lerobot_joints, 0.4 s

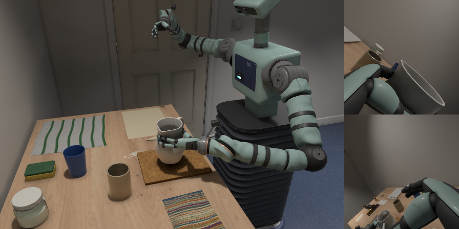R joints 64 76 -19 113 134 -56 80, 436 -123 429, -24 91 -32, 97 26 0, 81, tips 13 -10 103, 18 89 104, 3 90 105. L joints 9 51 -7 109 97 -16 55, 522 253 146, 36 -93 0, -93 -36 3, 81, tips 13 9 104, 18 -86 105, 3 -88 105. Torso joints 264. Camera 730 1022 624, -24 -86 -45, -96 27 0
{"right_j1.pos": 63.6, "right_j2.pos": 75.8, "right_j3.pos": -19.4, "right_j4.pos": 113.2, "right_j5.pos": 134.0, "right_j6.pos": -55.9, "right_j7.pos": 79.9, "right_grip.pos": 100, "right_thumb_x.pos": 12.6, "right_thumb_y.pos": -10.3, "right_thumb_z.pos": 103.3, "right_index_x.pos": 17.8, "right_index_y.pos": 89.0, "right_index_z.pos": 104.3, "right_middle_x.pos": 3.4, "right_middle_y.pos": 89.6, "right_middle_z.pos": 105.3, "left_j1.pos": 9.2, "left_j2.pos": 50.8, "left_j3.pos": -7.1, "left_j4.pos": 109.5, "left_j5.pos": 97.3, "left_j6.pos": -16.5, "left_j7.pos": 54.8, "left_grip.pos": 100, "left_thumb_x.pos": 13.4, "left_thumb_y.pos": 9.3, "left_thumb_z.pos": 103.6, "left_index_x.pos": 17.7, "left_index_y.pos": -86.0, "left_index_z.pos": 104.9, "left_middle_x.pos": 3.1, "left_middle_y.pos": -88.2, "left_middle_z.pos": 104.9, "t1.pos": 263.8}

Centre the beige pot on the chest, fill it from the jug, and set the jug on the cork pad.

{"right_j1.pos": 63.6, "right_j2.pos": 75.8, "right_j3.pos": -19.4, "right_j4.pos": 113.2, "right_j5.pos": 134.0, "right_j6.pos": -55.8, "right_j7.pos": 79.9, "right_grip.pos": 100, "right_thumb_x.pos": 12.6, "right_thumb_y.pos": -10.3, "right_thumb_z.pos": 103.3, "right_index_x.pos": 17.8, "right_index_y.pos": 89.0, "right_index_z.pos": 104.3, "right_middle_x.pos": 3.4, "right_middle_y.pos": 89.6, "right_middle_z.pos": 105.3, "left_j1.pos": 7.9, "left_j2.pos": 46.3, "left_j3.pos": -5.6, "left_j4.pos": 107.7, "left_j5.pos": 102.9, "left_j6.pos": -19.8, "left_j7.pos": 45.0, "left_grip.pos": 86, "left_thumb_x.pos": 16.1, "left_thumb_y.pos": -34.9, "left_thumb_z.pos": 104.6, "left_index_x.pos": 16.8, "left_index_y.pos": -56.4, "left_index_z.pos": 107.0, "left_middle_x.pos": 3.4, "left_middle_y.pos": -66.4, "left_middle_z.pos": 104.3, "t1.pos": 263.9}
